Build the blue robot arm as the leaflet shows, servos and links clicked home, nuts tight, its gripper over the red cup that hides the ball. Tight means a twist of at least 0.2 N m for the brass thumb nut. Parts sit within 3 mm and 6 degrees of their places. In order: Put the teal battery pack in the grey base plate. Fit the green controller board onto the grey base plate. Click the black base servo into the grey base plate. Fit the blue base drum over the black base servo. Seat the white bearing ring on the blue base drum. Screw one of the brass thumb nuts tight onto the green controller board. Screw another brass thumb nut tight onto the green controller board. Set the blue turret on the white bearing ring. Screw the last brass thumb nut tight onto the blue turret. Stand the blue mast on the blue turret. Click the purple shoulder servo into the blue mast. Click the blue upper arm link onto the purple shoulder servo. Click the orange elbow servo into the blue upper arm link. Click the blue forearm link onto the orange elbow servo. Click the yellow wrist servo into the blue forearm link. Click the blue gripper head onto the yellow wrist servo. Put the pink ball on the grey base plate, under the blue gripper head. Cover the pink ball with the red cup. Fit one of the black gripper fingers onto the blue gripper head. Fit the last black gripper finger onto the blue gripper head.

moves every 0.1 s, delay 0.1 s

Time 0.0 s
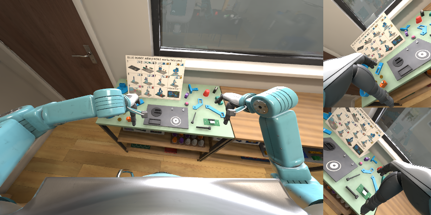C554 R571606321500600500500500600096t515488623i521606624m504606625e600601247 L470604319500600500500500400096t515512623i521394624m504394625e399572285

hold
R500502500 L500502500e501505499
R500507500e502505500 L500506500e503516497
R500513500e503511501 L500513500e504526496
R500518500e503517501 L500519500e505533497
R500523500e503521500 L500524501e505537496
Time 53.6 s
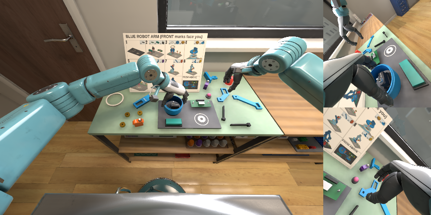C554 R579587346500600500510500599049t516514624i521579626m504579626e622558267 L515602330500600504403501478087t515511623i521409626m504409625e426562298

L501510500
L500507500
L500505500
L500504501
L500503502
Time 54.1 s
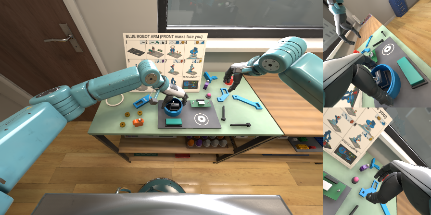C554 R579587346500600500510500599049t516514624i521579626m504579626e622558267 L516605330501600504402502479087t515511623i521409626m504409625e426564297

L500501503
L500501502499500500500
L500501501498500500500
L500502501497500500500
L500502501497500500500
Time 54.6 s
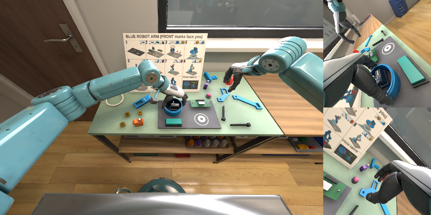C554 R579587346500600500510500599049t516514624i521579626m504579626e622558267 L515606331501600502402501479087t515511623i521409626m504409625e427564297

L500502500498500500500
L500501500
Lt501486503
hold
Lt501490503i500508500m501505500
Lt500497501i500503500m500502500
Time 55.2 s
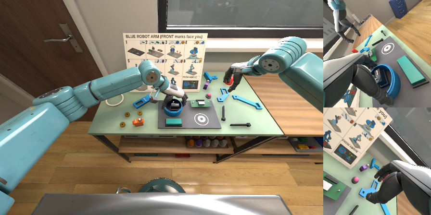C554 R579587346500600500510500599049t516514624i521579626m504579626e622558267 L516607331501600500402501479087t515512623i521409626m504410625e427564297

Lt499500500i500499500m500499500
L500498500t499500500i500498500m500498500
L500496500t499500500i500498500m500498500
L499488501t500501499i500498500m500497500
L497481501t500504498i500493500m500493500
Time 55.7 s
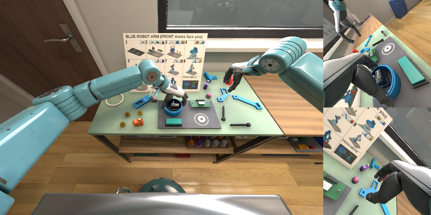C554 R579587346500600500510500599049t516514624i521579626m504579626e622558267 L515605331501600500402501479092t515513623i521406626m504407625e427563298

L490477504499499500500t500508495i500486497m500484498e491486503
L480479507499498500500t499510495i500484495m500482496
L463487513499496499500t500505497i500489495
L448495517499494498500t501500500
L440501519499493498500t501497501
